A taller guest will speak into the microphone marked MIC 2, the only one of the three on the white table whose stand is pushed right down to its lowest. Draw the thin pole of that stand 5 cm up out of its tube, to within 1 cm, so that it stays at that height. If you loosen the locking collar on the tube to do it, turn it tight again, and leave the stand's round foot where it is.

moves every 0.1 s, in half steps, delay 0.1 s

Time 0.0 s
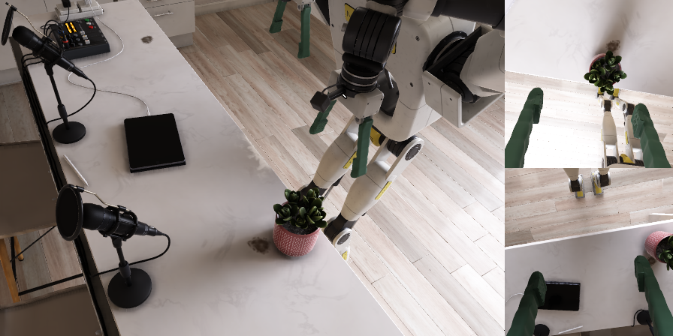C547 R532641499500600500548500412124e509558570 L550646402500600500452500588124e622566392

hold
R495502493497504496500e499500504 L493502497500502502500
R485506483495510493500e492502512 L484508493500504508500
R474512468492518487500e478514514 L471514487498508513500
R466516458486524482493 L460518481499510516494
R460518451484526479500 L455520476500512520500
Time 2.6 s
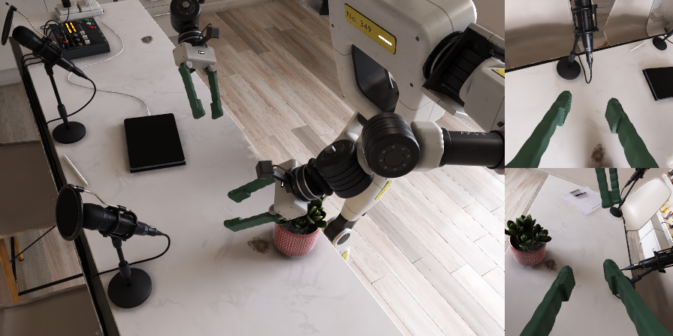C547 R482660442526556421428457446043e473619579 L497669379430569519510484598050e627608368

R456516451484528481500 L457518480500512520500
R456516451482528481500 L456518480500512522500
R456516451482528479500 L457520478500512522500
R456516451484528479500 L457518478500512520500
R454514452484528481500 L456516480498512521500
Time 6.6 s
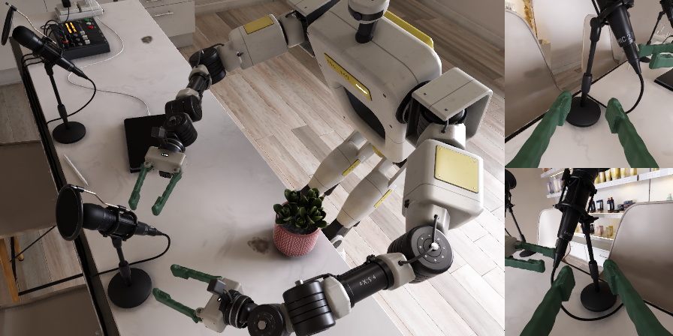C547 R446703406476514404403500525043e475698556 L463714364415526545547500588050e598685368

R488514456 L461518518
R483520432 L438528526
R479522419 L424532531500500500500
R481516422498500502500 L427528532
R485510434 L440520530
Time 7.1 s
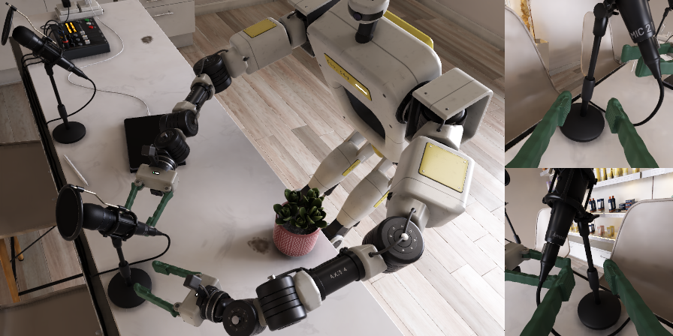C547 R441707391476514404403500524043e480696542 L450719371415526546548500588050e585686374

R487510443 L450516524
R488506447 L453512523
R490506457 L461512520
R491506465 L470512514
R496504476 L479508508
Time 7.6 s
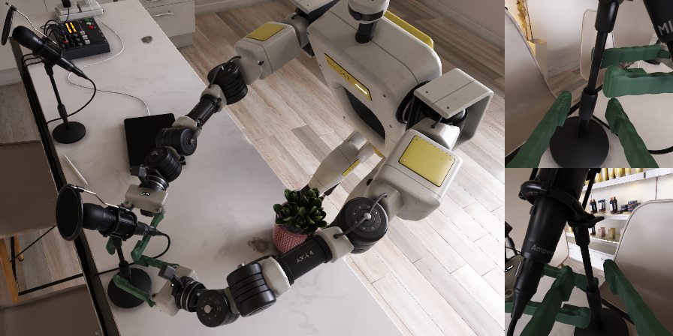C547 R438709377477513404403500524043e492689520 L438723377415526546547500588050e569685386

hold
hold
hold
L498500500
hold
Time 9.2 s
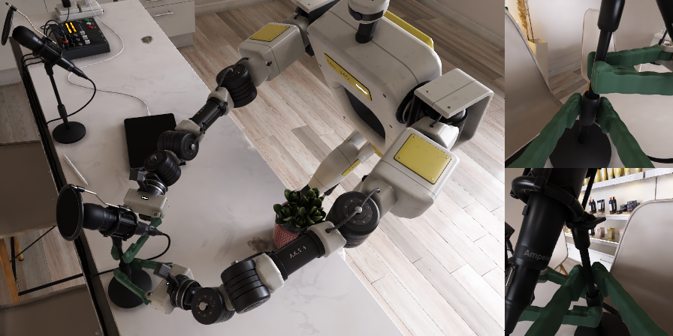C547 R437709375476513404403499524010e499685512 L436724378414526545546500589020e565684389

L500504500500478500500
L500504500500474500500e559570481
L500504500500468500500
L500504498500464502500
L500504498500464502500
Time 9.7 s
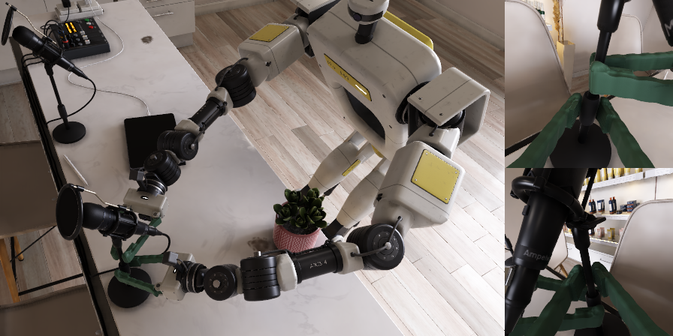C547 R437709375476513404403499524010e499685513 L435724377406526521522500597020e580699381

L500504498500464500500
L500504498500466500500
L502504498500472500500
L502504500502482500516
L502504500502492500500
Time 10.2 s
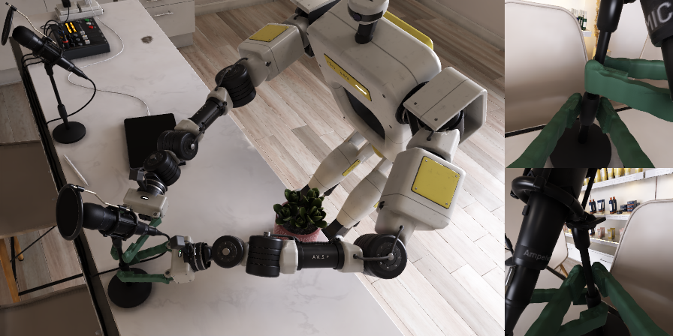C547 R437709375476513404403499524010e499685513 L435724377404526492492500600021e587710383

hold
hold
hold
L498498500500510500500
L498498502498524500500
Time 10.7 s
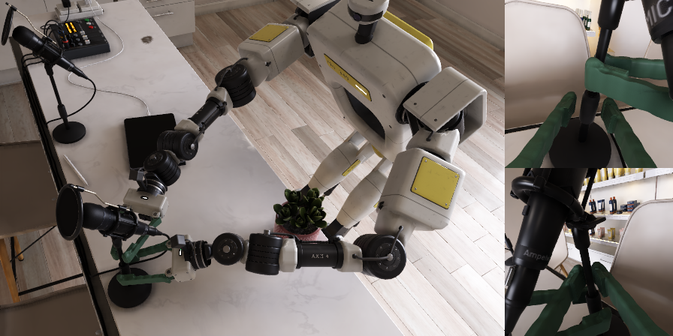C547 R437709375476513404403499524010e499685513 L436724377404526492491500600037e587711384

L500498502500532500500
L502500502500532500500
L501500504500532500500
L501500504500534500500
L501500504500534500500
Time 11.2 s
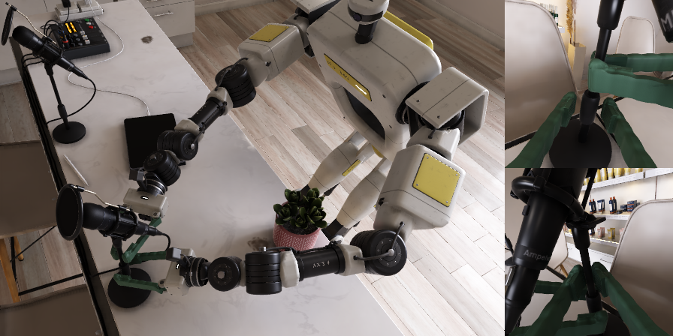C547 R437709375476513404403499524010e499685513 L435724377405526518519500598037e584704382

L501500504500532500500
L501500506502528498500e438430518
L501500504502524498500
L500500500500520500500e432442539
L502498500500512500500
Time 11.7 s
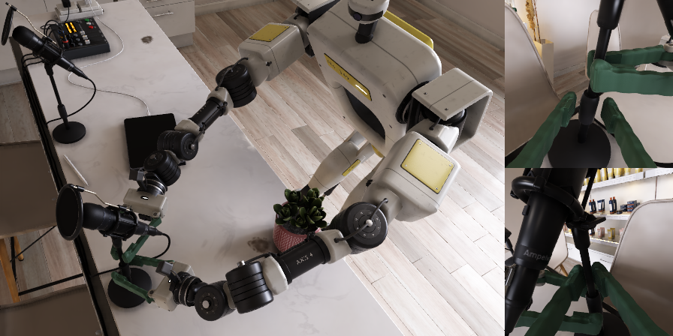C547 R437709375476513404403499524010e499685513 L436724378413525543544500590037e569688386

hold
L502500498
L500500500498500500463
hold
L500500500500500500500
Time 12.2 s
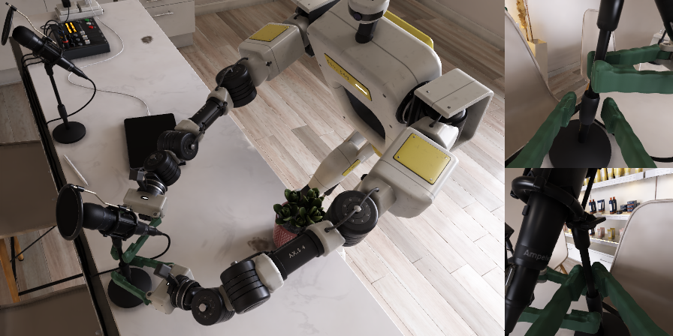C547 R437709375476513404403499524010e499685513 L436724378415526546547501588034e564684390

hold
hold
hold
hold
L498506502502494500500
L498504502502486500500
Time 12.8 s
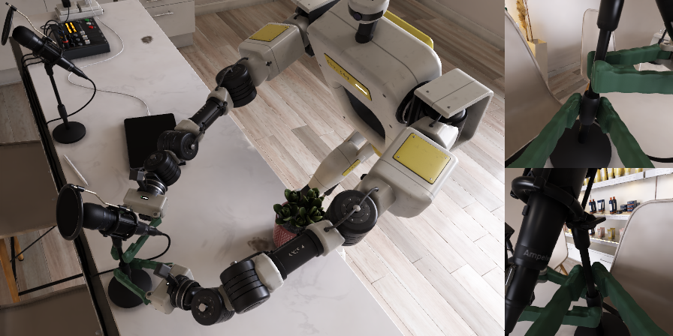C547 R437709375476513404403499524010e499685513 L436724378415526546547500588020e564684390

L500504502500482500500e557556469
L500504500500478500500
L498504500500472500500
L500504498500468500500e553576498
L500504498500466500500
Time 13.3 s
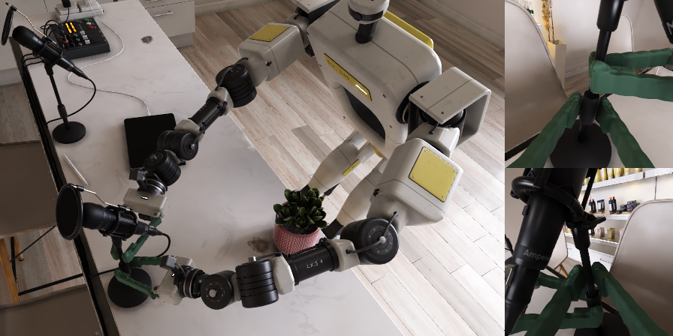C547 R437709375476513404403499524010e499685513 L435724378408526529530500595021e578698383

L500504498500464502500
L500504498500464502500
L500502498502466502500
L500502498502476500500
L500502498502486500500
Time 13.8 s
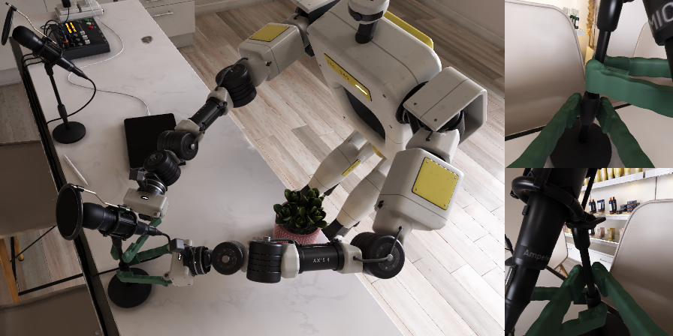C547 R437709375476513404403499524010e499685513 L436724377403526497497501600021e586713385

R502492500
R502482500
R502466500 L500502500502498500500
R502450500
R502444500498500500500
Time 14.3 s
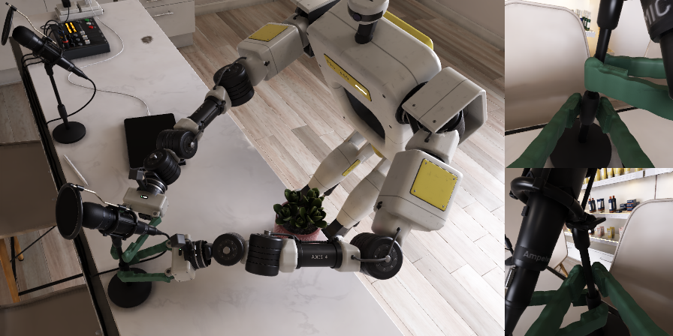C547 R437708375476514404403500524010e497685514 L436724377404526491491501600021e586714387

R502448500
R502456500
R502470502
R502482502
hold
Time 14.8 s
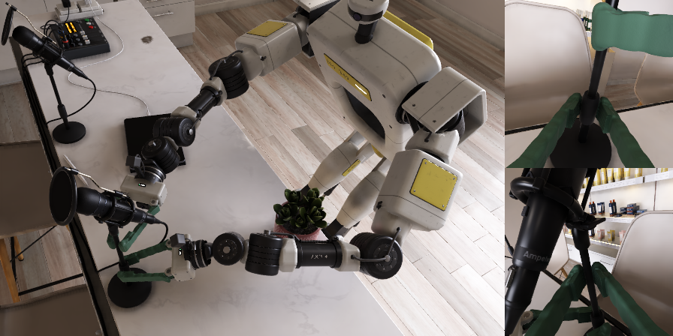C547 R437697375476514404403500524010e493681517 L436724377404526490490500600021e586715387

hold
hold
L500504502500516500500
L498504502500534500500
L500504502500540500500
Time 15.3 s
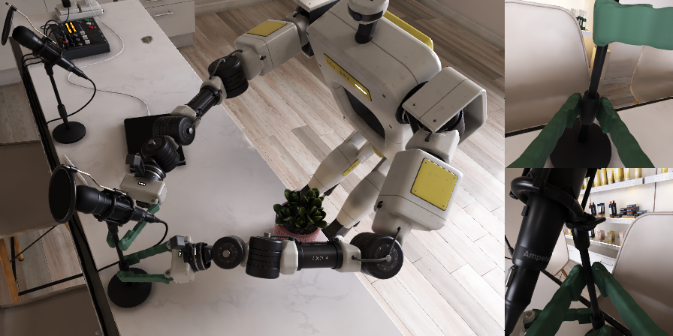C547 R437697375476514404403500524010e493681517 L435724377403526498498500600021e586714386

L500504502500538500500
L501504504500536498500
L501506504500536498500
L501506504500528498500
R502496500 L500506502500518498500
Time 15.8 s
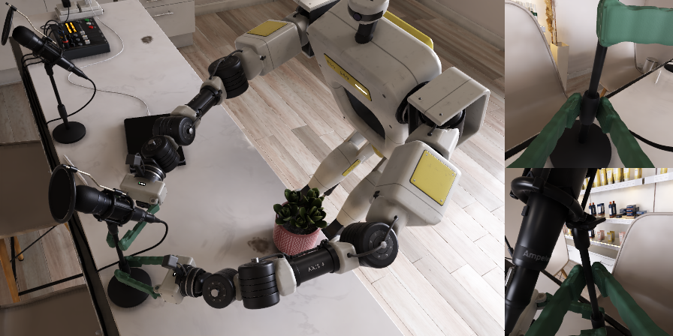C547 R437697375476514404403500525010e493681517 L436724378409525532533500594021e578699384

L498508502500514498500
L500506502500514498500
R502496500 L497512505501512496500e445452535
L498510502501512496500e439458546
L497506494500510498500
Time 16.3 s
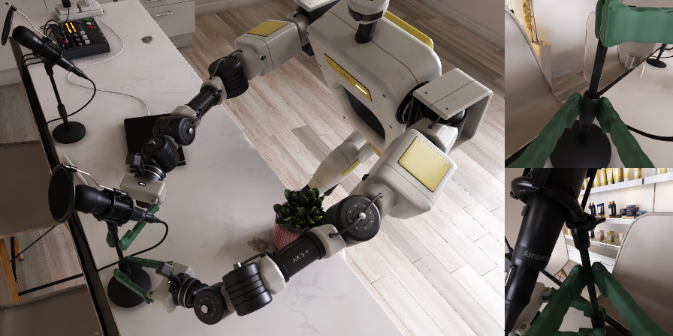C547 R437697375475514404403500525010e493681517 L436723378414524544545500589021e565686389

L497506496498510498516
L502506500498508498500
L502506500498504498500
hold
hold
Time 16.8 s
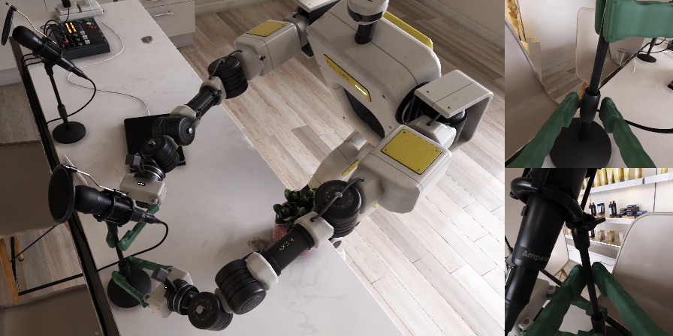C547 R437697375476514404403500524010e493681517 L436725378417526550552500585037e558684396

L500496502
hold
L497502496502494502500e512502488
L495504497502488502500e529504470
L502498502500488500500
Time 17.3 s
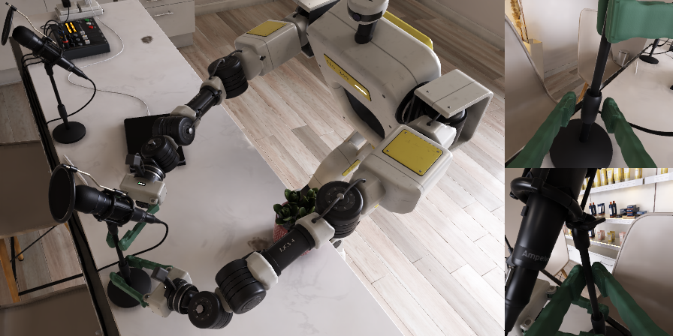C547 R437697375476514404403500524010e493681517 L435725378416525548549499587037e558684396

L505496507498490498500
L507496503498490498500
L502496502500486498500
L502496498500478500500e557562477
L502496498500472500500
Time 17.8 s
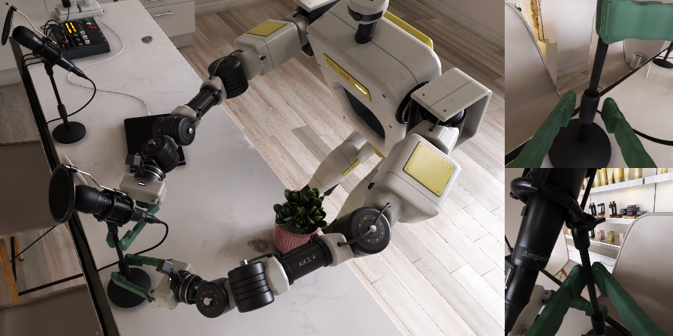C547 R437697375476514404403500524010e493681517 L435724378411526537538500592037e571690385

L503498495500468500500
L501496496498466502500
L500498498498464502500
L500498498500464502500
L500500500502466502500
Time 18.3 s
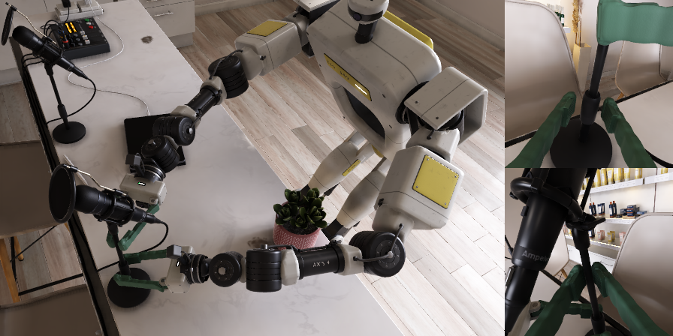C547 R437697375476514404403499524010e493681517 L435724377404526508508501600037e584707383

L502500500500468500500
L502498500500480500500
hold
hold
L500500502500500500463
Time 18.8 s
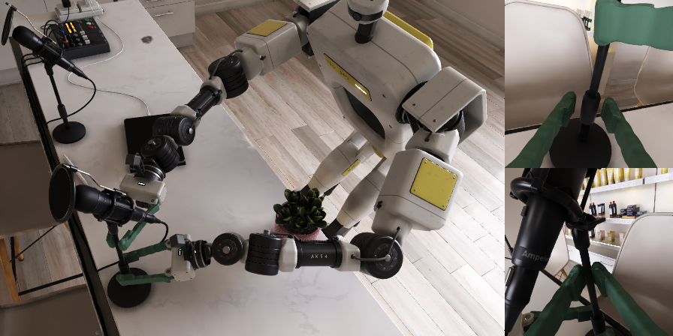C547 R437697375476514404403500524010e493681517 L435724377404526490490500600037e586714386

L500500502
hold
hold
hold
hold
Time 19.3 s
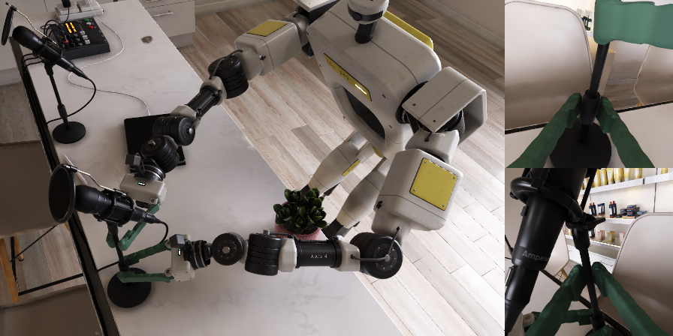C547 R437697375476514404403500524010e493681517 L435724377404526491490500600021e586714386

L502498502498502500500
L502500502498514500500
L501500504498528500500
L502500502500536500500
L500502502500536500500
L501502504498534498500
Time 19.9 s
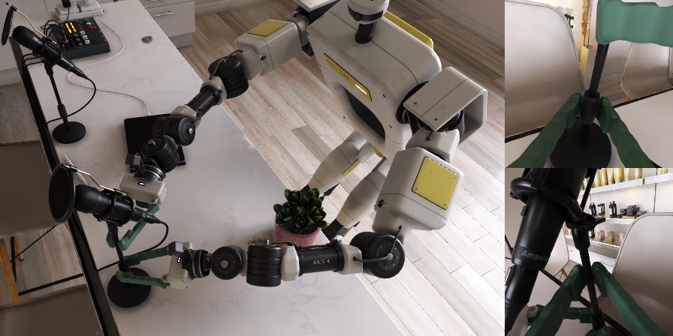C547 R437697375476514404403499524010e493681517 L435724377404525508508500600021e585709384

L501502504500532498500
L501504504500530498500
L501504504500526498500e443430511
L499506504500522498500e439430520
L499508504500518498500
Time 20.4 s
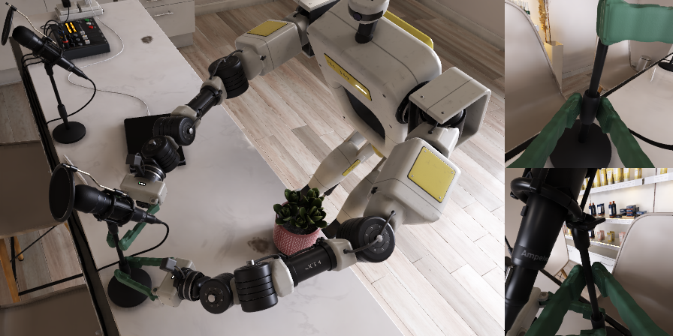C547 R437697375476514404403500525010e493681517 L436724378410525536537500593021e573694385

L498506502500514498500e438454540
L495508497502508498500e447474543
L495508495500508498500e454492545
L500504500498510498500e461502542
L500502500496508499500
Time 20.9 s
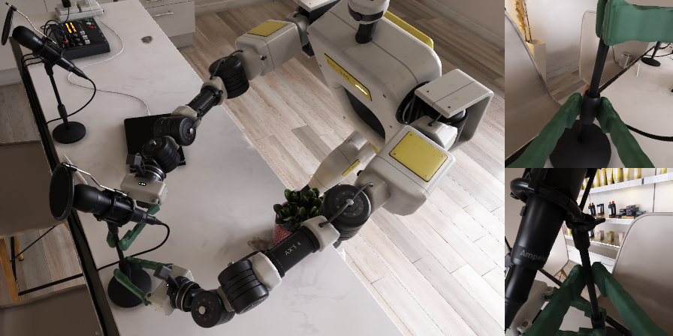C547 R437697375475514404403500525010e493681517 L436724378416524548549499587021e560683394

hold
hold
hold
R502500502500500500532 L500502502498500500529
hold
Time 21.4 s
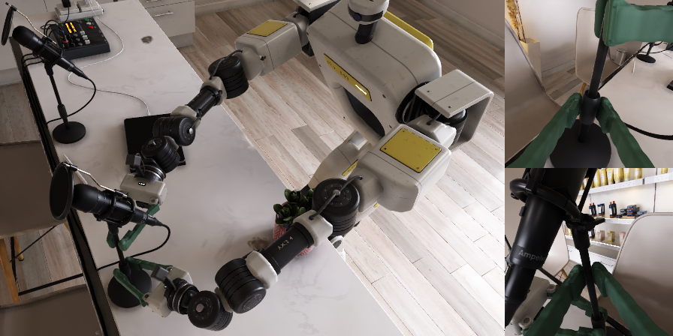C547 R437697375476514404403500524010e493681517 L436724378418526550552500585021e557684397

hold
hold
hold
R496504501
hold
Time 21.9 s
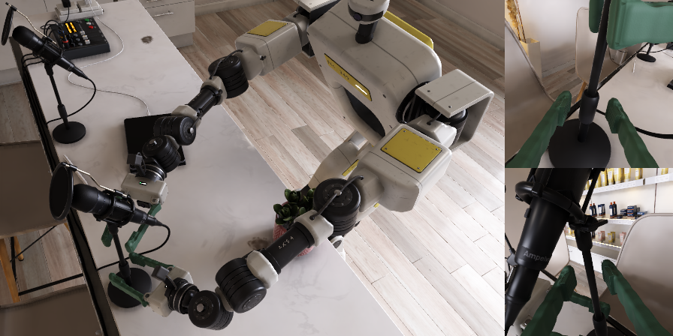C547 R438696375476513404403500524042e493681517 L436724378417526550552500585050e557684397

hold
R503500506 L505498495
R506498523 L520494488e530494466
R505496540 L533490482e552490443
R505492550 L542486474e565494435
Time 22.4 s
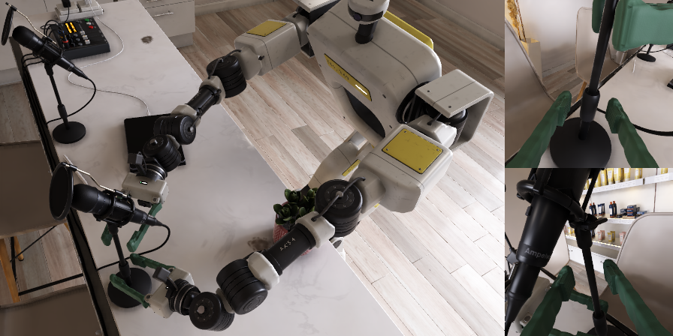C547 R438696377476514404403500524042e490683521 L437724377417526550552500585050e559683394

R509488561 L553480468e571496436
R510484575 L564474460e574494439
R508480588e446510600 L570466452
R504474597e450504603 L576464447
R499472594 L573462446
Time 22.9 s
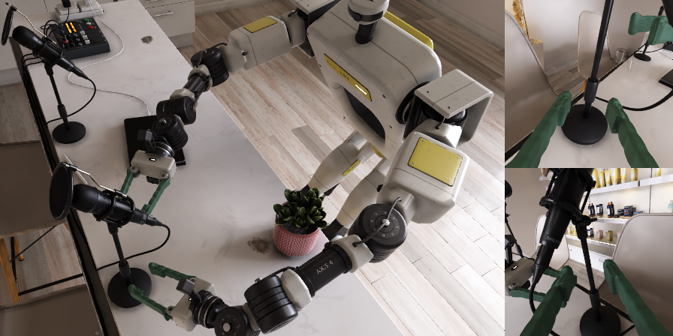C547 R441693395475514404403500525042e476689544 L452718367417526550552500586050e578681378

R497476584 L564466449
R498484555 L542476466
R497494525 L517490485
hold
R498500498 L498502498
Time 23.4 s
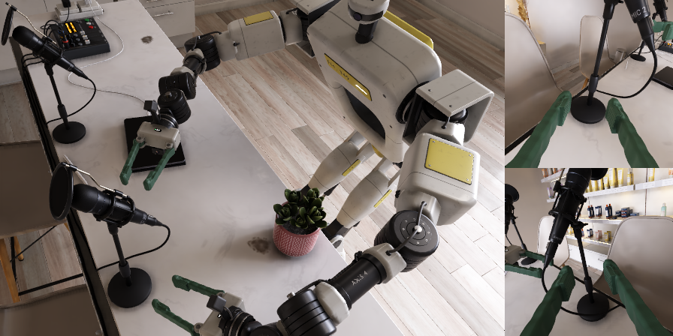C547 R441688413475514404403500525042e470689562 L465710356417526550552500585050e588677371

hold
hold
hold
L500500500
hold
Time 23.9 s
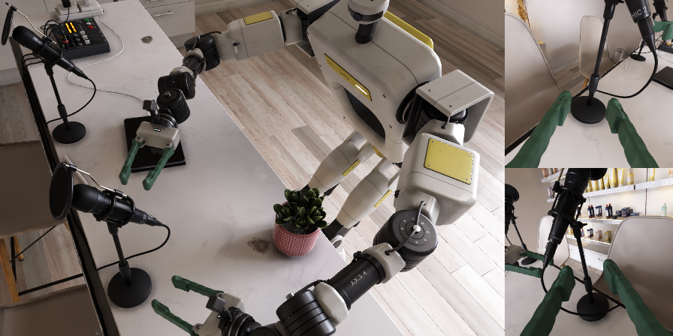C547 R441688413476514404403500524042e470689562 L465711356417526550552500585050e588677371

hold
hold
hold
hold
hold
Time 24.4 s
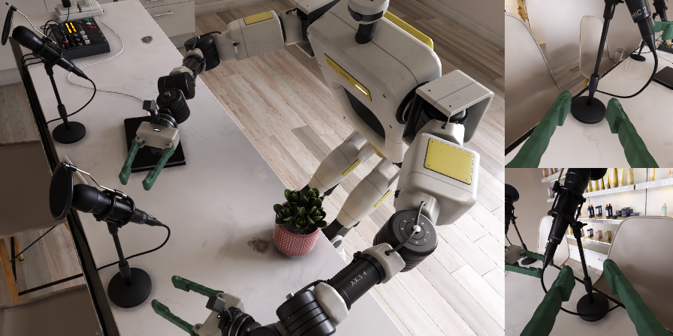C547 R441688413476514404403500524042e470689562 L465711356417526550552500585050e588677371

hold
hold
hold
hold
hold
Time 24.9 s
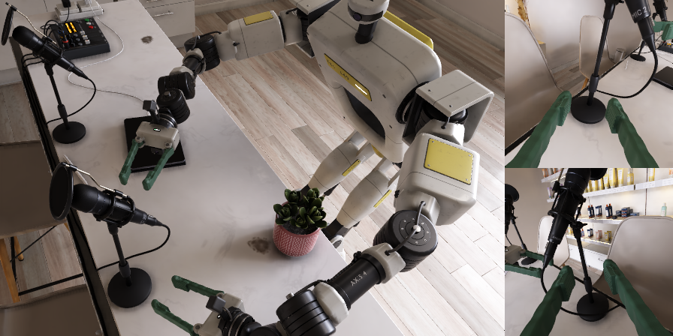C547 R441688413476514404403500524042e470689562 L465711356417526550552500585050e588677371

done
